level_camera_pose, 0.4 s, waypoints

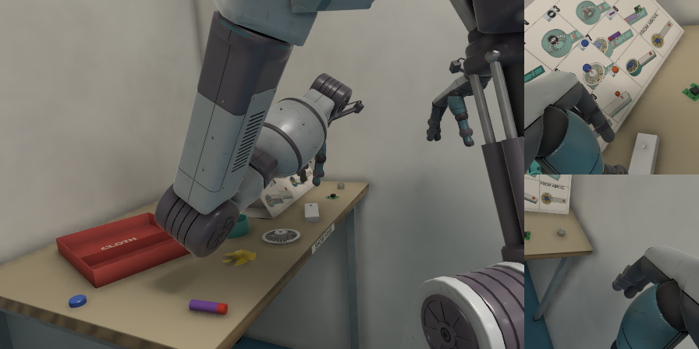R 497 170 1063, 0 100 0, -22 0 98, 119, tips 21 -14 152, 30 130 154, 6 130 155. L 110 248 1057, -1 100 1, 55 1 -83, 19, tips 21 -30 153, 23 -85 154, 9 -55 93. Base. Camera 358, -2 21 98, 100 8 0
R624542516500600500478500598119t500500500i500500500m500500500 L527562514499600501555501417019t500500500i500500500m500500500 B500500500

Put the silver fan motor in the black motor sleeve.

R624543516500600500478500598119 L558558531500600501527501404019
